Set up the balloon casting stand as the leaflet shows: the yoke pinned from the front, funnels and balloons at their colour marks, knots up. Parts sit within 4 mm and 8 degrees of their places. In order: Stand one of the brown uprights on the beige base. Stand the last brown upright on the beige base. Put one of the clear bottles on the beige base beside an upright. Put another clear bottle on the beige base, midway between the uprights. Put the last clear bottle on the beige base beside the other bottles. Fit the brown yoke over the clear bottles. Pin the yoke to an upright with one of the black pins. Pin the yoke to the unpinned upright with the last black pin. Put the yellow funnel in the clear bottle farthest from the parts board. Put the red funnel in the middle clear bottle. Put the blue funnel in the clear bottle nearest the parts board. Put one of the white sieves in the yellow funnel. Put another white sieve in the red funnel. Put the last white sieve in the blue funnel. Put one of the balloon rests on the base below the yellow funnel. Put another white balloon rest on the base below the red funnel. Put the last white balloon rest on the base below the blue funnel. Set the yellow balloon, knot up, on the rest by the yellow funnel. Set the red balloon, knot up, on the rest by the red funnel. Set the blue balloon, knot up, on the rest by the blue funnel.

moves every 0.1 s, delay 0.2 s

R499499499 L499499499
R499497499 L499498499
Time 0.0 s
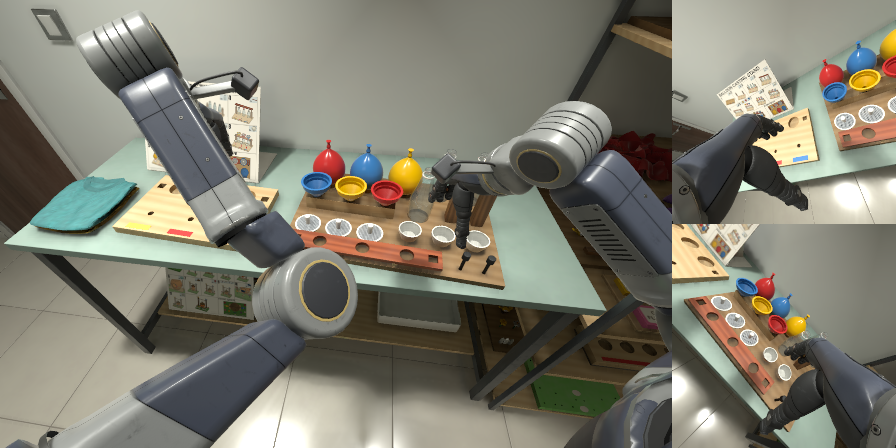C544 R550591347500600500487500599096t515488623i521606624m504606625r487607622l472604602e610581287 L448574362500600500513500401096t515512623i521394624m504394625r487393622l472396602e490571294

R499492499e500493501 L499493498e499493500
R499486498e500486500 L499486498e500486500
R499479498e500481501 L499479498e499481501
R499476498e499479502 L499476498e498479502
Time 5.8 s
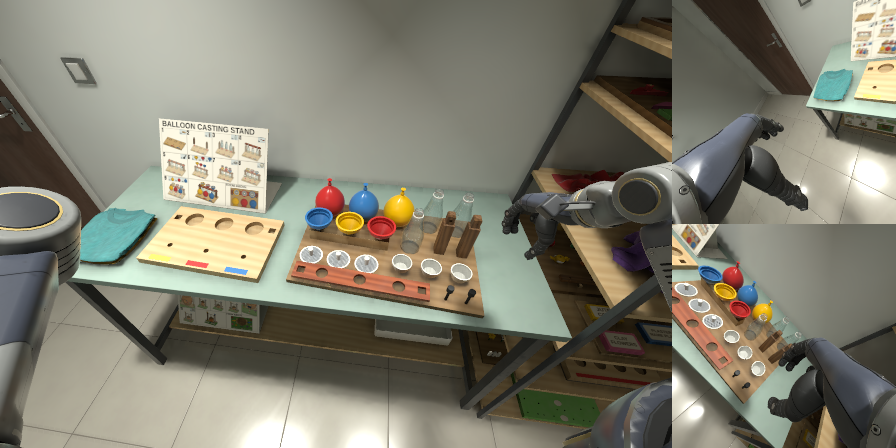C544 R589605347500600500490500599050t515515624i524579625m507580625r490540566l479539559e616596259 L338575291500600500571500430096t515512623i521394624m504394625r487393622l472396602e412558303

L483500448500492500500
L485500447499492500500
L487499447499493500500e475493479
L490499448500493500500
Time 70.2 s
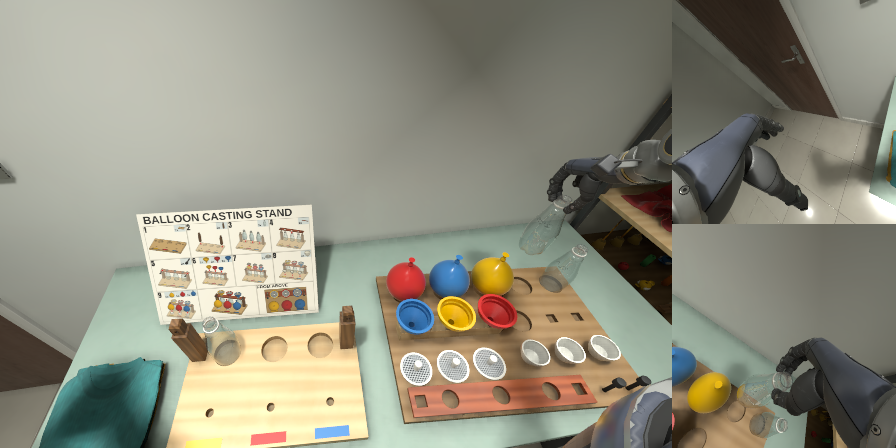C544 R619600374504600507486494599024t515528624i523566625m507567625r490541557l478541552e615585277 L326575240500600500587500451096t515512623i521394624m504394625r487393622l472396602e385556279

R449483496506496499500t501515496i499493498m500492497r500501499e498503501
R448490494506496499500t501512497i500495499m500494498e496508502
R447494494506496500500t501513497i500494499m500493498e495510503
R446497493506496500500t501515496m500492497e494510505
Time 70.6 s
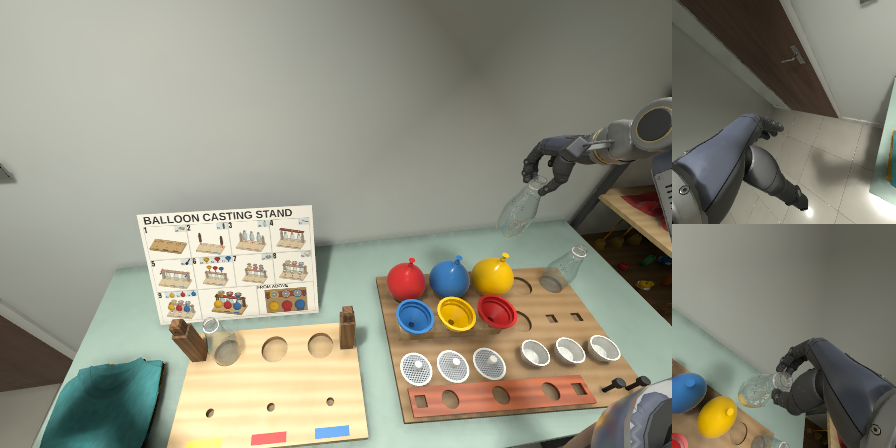C544 R598591373506599515481486597024t515528624i523566625m506566625r490542556l478542551e615587277 L326575240500600500587500451096t515512623i521394624m504394625r487393622l472396602e385556279

R447501493506496501500t502517495i499493498m500491497e492511507
R448503493505496501500t502515496m500492497e491510509
R447505493503496502500t502516496m499491497e489509512
R448506494502496503500t501514496m499492497e487508515
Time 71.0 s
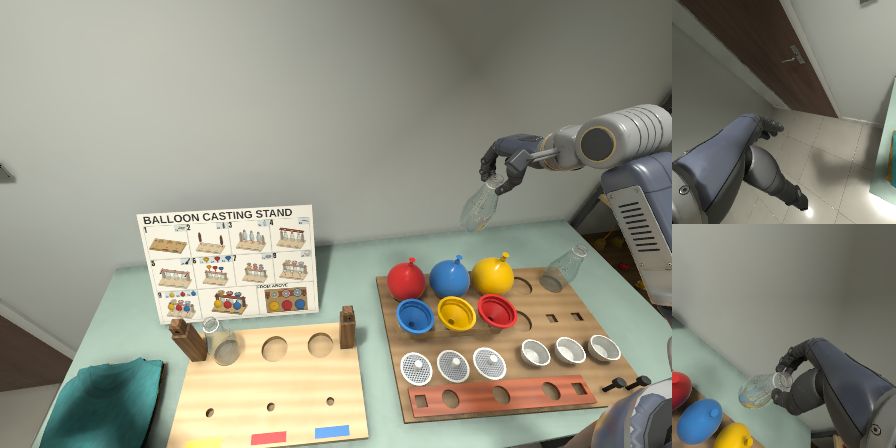C544 R575590371505597525475477594023t515528624i524565625m506566625r490543556l478542551e611591280 L326575240500600500587500451096t515512623i521394624m504394625r487393622l472396602e385556279

R448508494501496503500t501512497i499495499m500493498e486506517
R448509494500496503500e485505519
R449511492499496502500e483504521
R450513490498496502500e481504521
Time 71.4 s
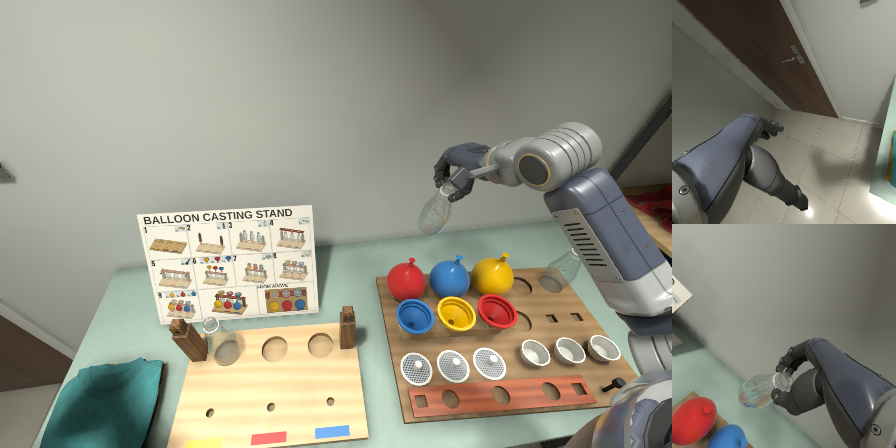C544 R551593369500596527471474592023t515528624i524566625m506566625r490543556l478542551e606594287 L326575240500600500587500451096t515512623i521394624m504394625r487393622l472396602e385556279

R451514487497497502500e481504520
R452516484496497502500m499493497e478503520
R454517482495496501500i499494498e478503519
R455518480494496501500e477503518
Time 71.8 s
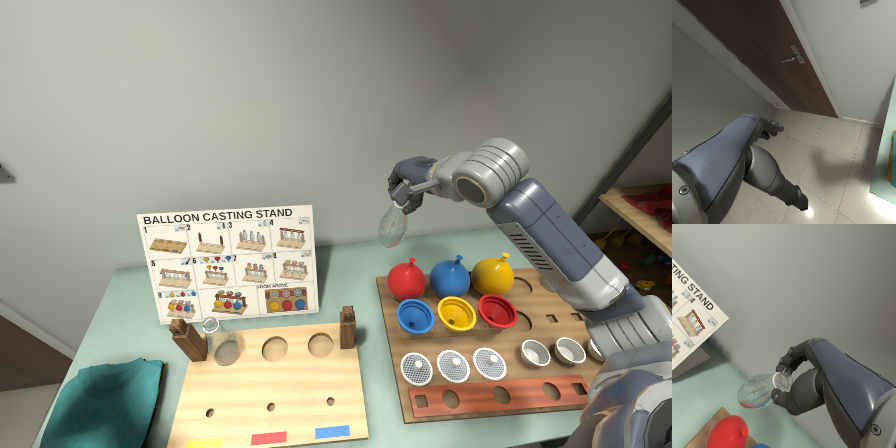C544 R528599365496597523467477591024t515528624i524566625m507567626r490543556l478542551e597595296 L326575240500600500587500451096t515512623i521394624m504394625r487393622l472396602e385556279

R456520478493497500500e475503518
R457520477493497499500t501512497i499495499e473503518
R458520476494497499500e471503516
R459521474494498499500e470505514
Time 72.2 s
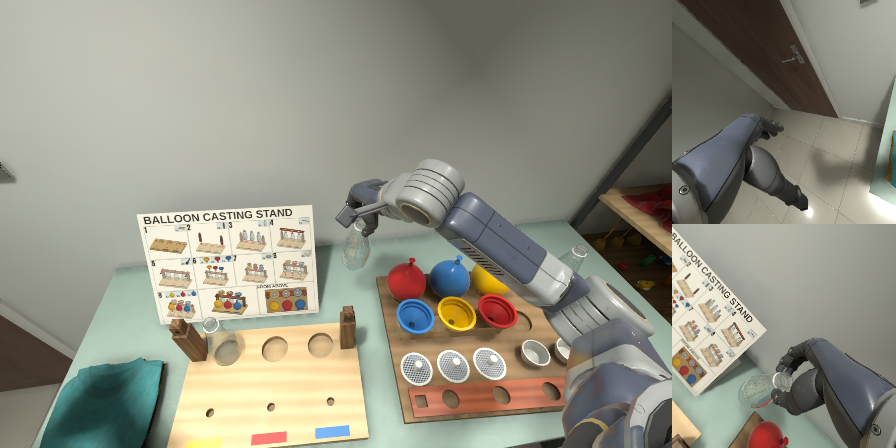C544 R508608356495599514462485591023t515528624i524565625m506566625r490543556l478542551e586597304 L326575240500600500587500451096t515512623i521394624m504394625r487393622l472396602e385556279

R460521474495498498500e467503514
R460522473495498498500e466503512
R460522473496499498500e464504510
R460522473497500498500e462505507
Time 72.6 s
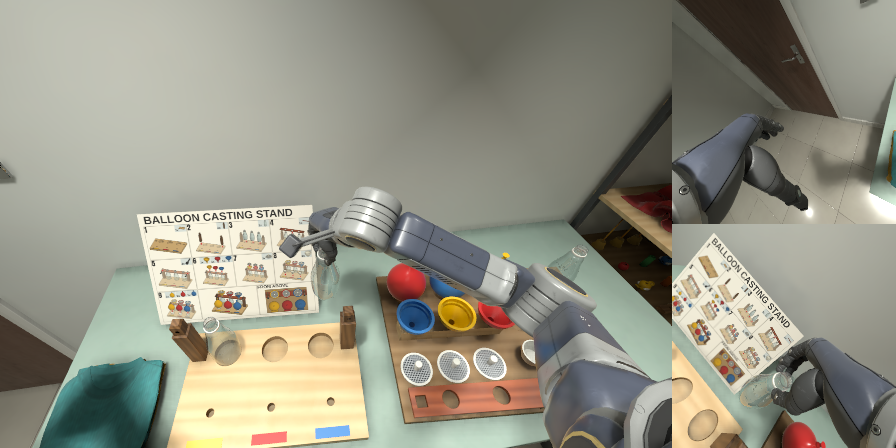C544 R489617344497600505458494591024t515528624i524566625m506566625r490543556l478542551e572598310 L326575240500600500587500451096t515512623i521394624m504394625r487393622l472396602e385556279

R461522472498500499500e462505505
R465521474
R472518478
R479514483500500500500
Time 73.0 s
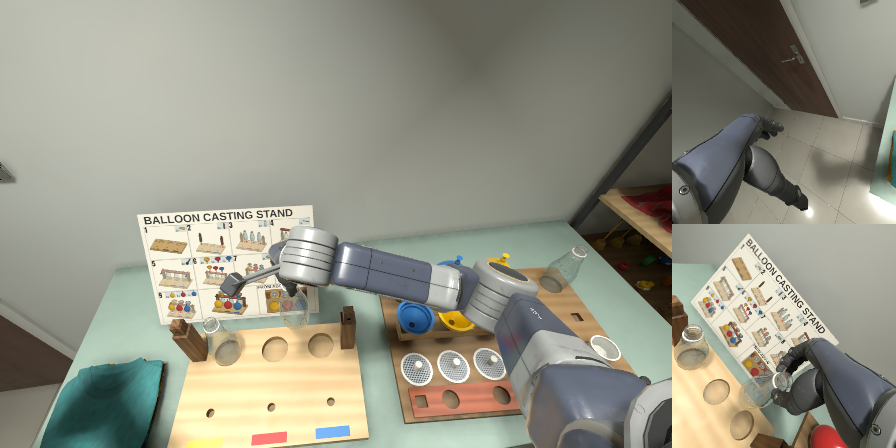C544 R472627333500600500458500591024t515528624i524566625m506566625r490543556l478542551e557601312 L326575240500600500587500451096t515512623i521394624m504394625r487393622l472396602e386556279

R487512489
R493510493
R498508497
R501506499
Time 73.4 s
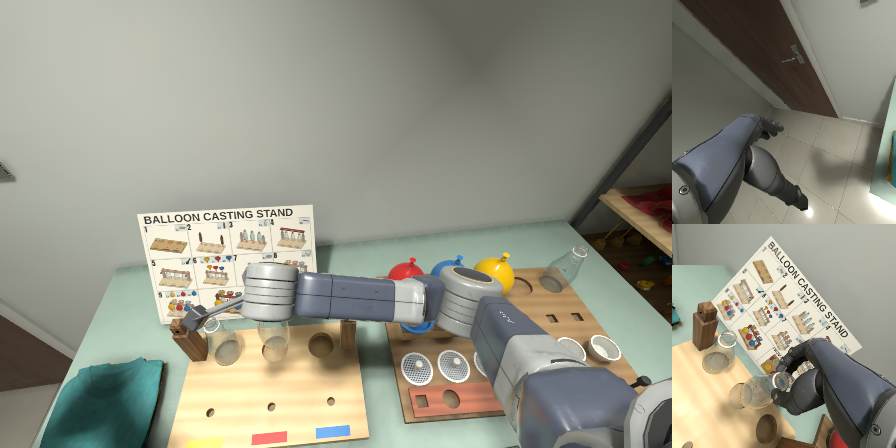C544 R463634327501600500458500591024t515528624i524566625m506566625r490543556l478542551e550603311 L326575240500600500587500451096t515512623i521394624m504394625r487393622l472396602e386556279

R502504499
R501503499
hold
hold
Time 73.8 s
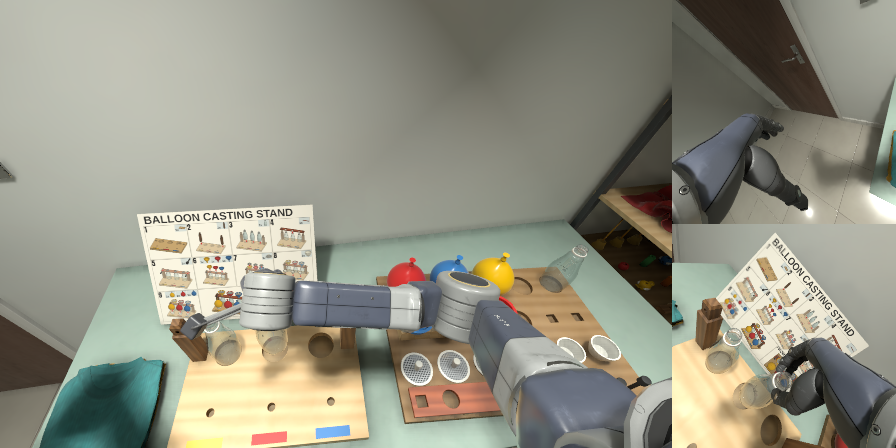C544 R463637326500600500458500591024t515528624i524566625m506566625r490543556l478542551e550604310 L326575240500600500587500451096t515512623i521394624m504394625r487393622l472396602e386556279

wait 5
R502499499
hold
hold
R502499499
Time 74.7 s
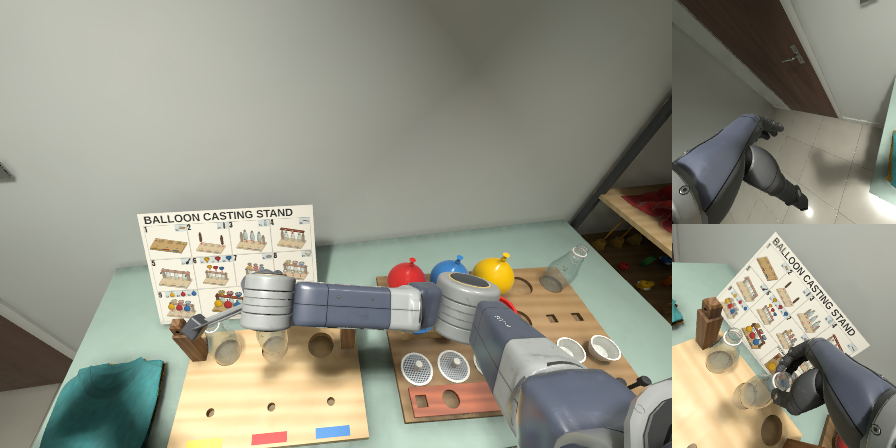C544 R463637326500600500458500591024t515528624i524566625m506566625r490543556l478542551e551604310 L326575240501600500587500451096t515512623i521394624m504394625r487393622l472396602e386556279

hold
R501500499
R501502499t500511497i499494498
R501504498500500501500
R501505498e503500499
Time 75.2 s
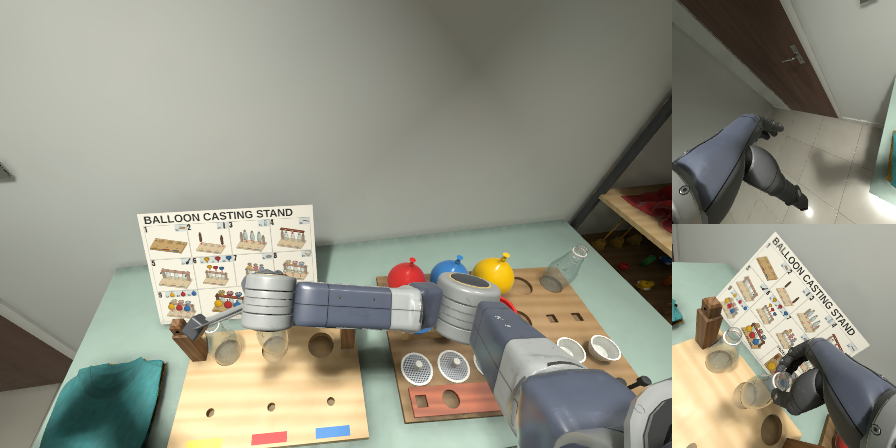C544 R463637326500600500458500591024t515527624i524566625m506566625r490543556l478542551e551604310 L326575240501600500587500451096t515512623i521394624m504394625r487393622l472396602e386556279

R501505498500500501500
R501504499
R501505499500500501500t501512497m501495498
R501505499
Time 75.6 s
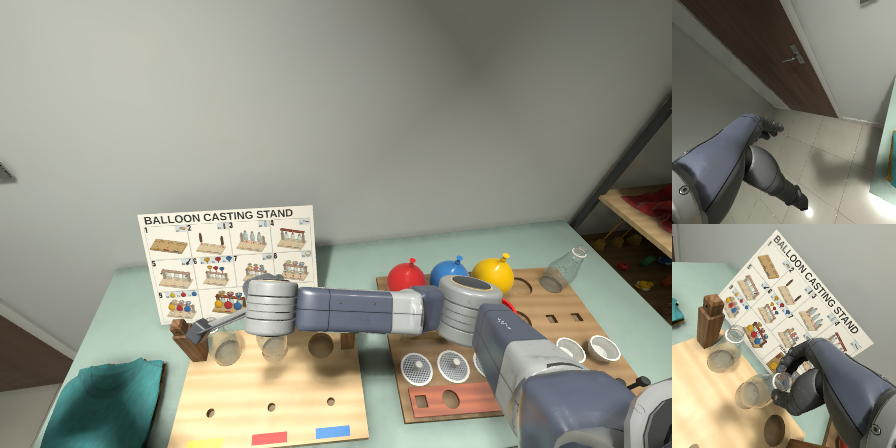C544 R463640326499600500458499591024t514527624i524565625m506566625r490543556l478542551e552605309 L326575240501600500587500451096t515512623i521394624m504394625r487393622l472396602e386556280

R501505499
R501505499
R501505499
R501505499
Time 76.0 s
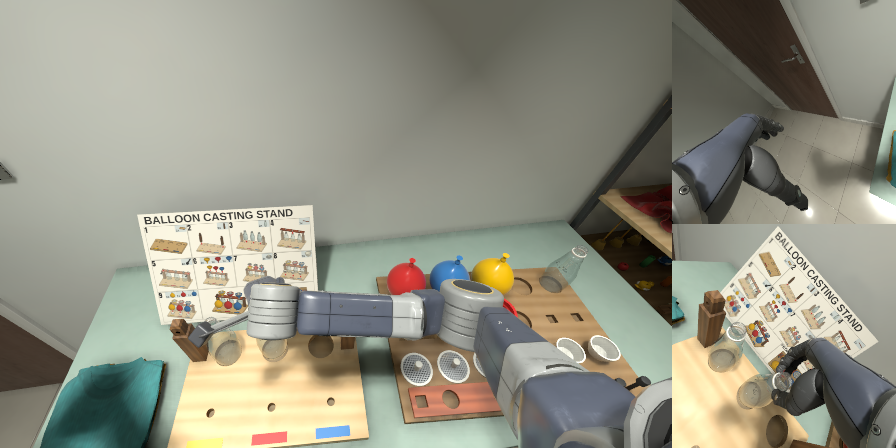C544 R463643326498600500458499591024t514527624i524565625m507566625r490543556l478542551e552607308 L326575240501600500587500451096t515512623i521394624m504394625r487393622l472396602e386556279

R501505499
R501503499
R502501499
hold
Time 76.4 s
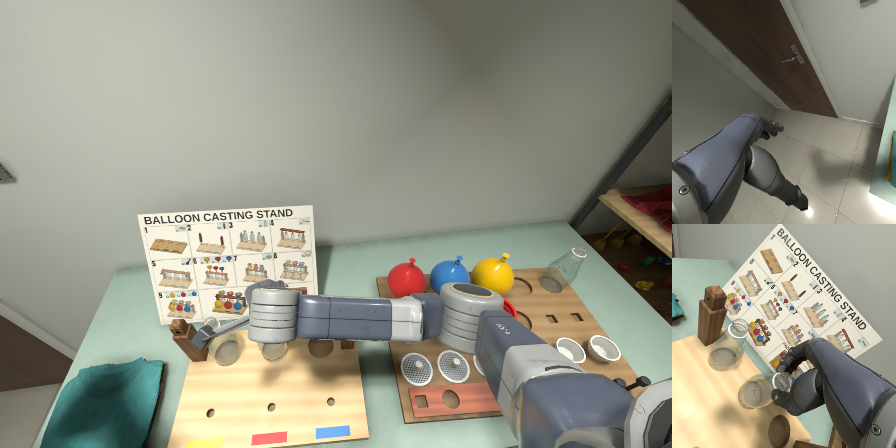C544 R462645326498600500458499591024t514527624i524565625m507566625r490543556l478542551e553608308 L326575240501600500587500451096t515512623i521394624m504394625r487393622l472396602e386556280

Rt501513496m499494498
Rt502514496i499494498m499493498
Rt501507498i499497499m500497499
Rt500499500i500500501m501500500
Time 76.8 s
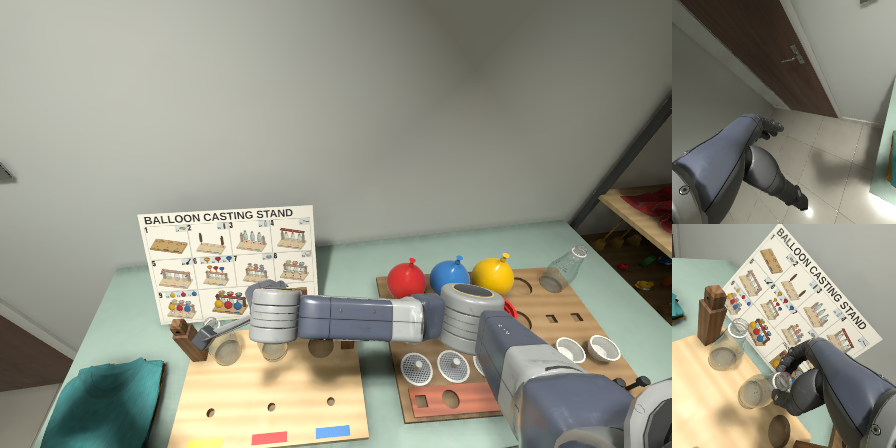C544 R463645326498600500458499591023t514527624i524565625m506566625r490543556l478542551e553608308 L326575240501600500587500451096t515512623i521394624m504394625r487393622l472396602e386556280

R501500499t500498500i500502500m501502500
Rt500497500i500503500m500503500
Rt500497500i500504500m500504500
Rt500492500i500509500m500508500r500499502l500499502
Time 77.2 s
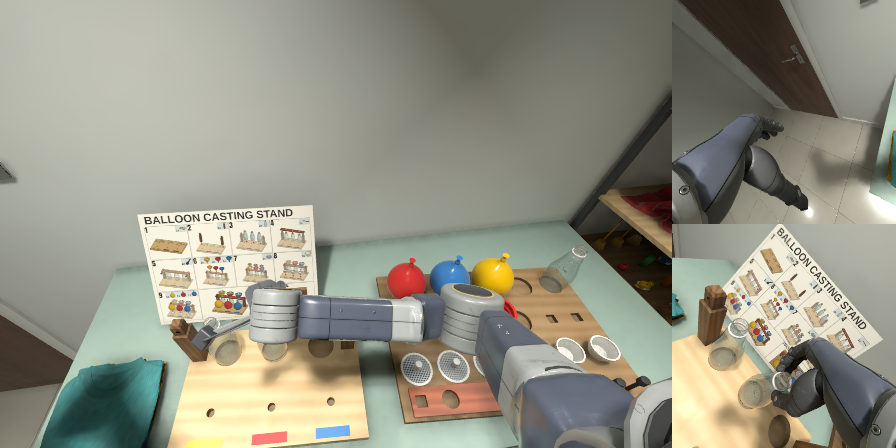C544 R463645326498600500458499591029t514525624i524567625m507569625r490543556l478542551e553608308 L326575240501600500587500451096t515512623i521394624m504394625r487393622l472396602e386556280

Rr500499504l501498503
Rm499505500r500497505l501498505
Rt501498500i500502500r500499506l500499503
hold
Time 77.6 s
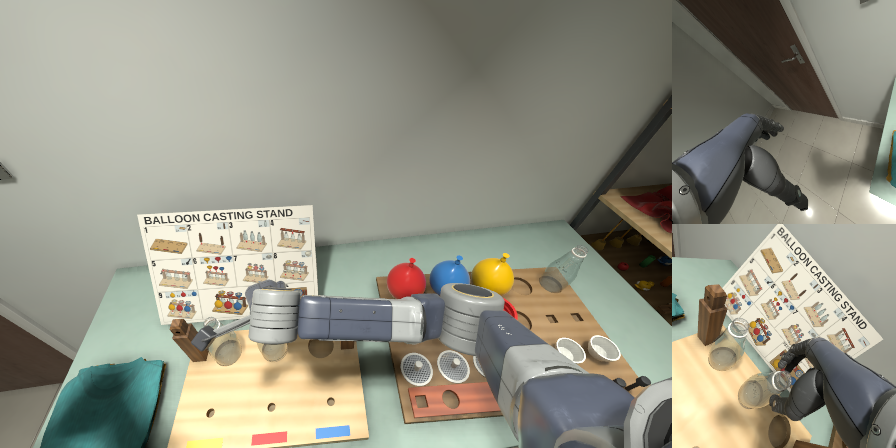C544 R463645326498600500458499591044t514517624i524576625m507576625r490541560l479540554e553608308 L326575240501600500587500451096t515512623i521394624m504394625r487393622l472396602e386556280

Rr500501503l500500502
Rr500500502
R501493500r500500502
R501484499l500500502
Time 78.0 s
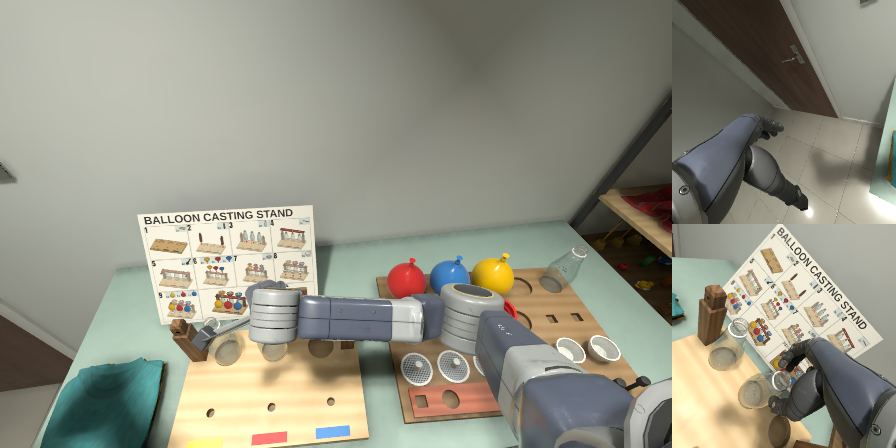C544 R463645326498600500458499591045t515517624i524577625m506577625r490541564l478539557e553608308 L326575240501600500587500451096t515512623i521394624m504394625r487393622l472396602e386556280

R505479500
R510480502500501500500e504491507
R521483507500503500500l501500501
R534486511500505500500
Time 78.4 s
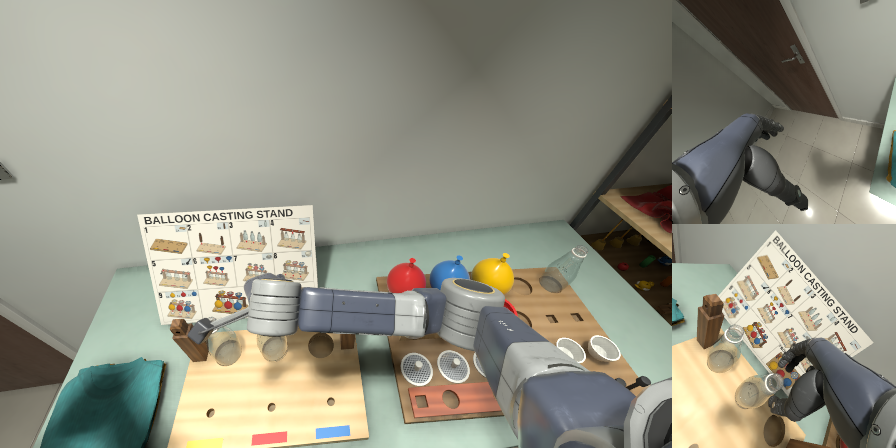C544 R464637326498600500459499591046t515517624i524577625m506577625r490541566l478539559e553605310 L326575240501600500587500451096t515512623i521394624m504394625r487393622l472396602e386556280

R544488514499506500500
R549489515499507499500e536499493
R551490516499508499500e536497492
R551490516498508499500e534498489
